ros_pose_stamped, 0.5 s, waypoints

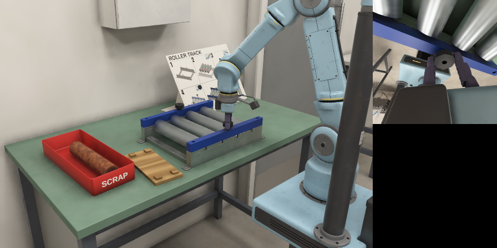R 394 107 112, -1 -1 -100, 60 -80 0, 34. Base. Camera -399 951 589, 71 -59 -38, -64 -77 -1
pose: {position: {x: 0.3940, y: 0.1071, z: 0.1121}, orientation: {x: 0.949, y: 0.314, z: -0.007, w: 0.002}}
gripper: {position: 0.0337}
base: {forward: 0.0000, left: 0.0000, turn_left: 0.000}

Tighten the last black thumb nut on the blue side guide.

pose: {position: {x: 0.4122, y: 0.1101, z: 0.1141}, orientation: {x: 0.978, y: -0.210, z: 0.003, w: 0.006}}
gripper: {position: 0.0001}
base: {forward: 0.0000, left: -0.0005, turn_left: 0.000}
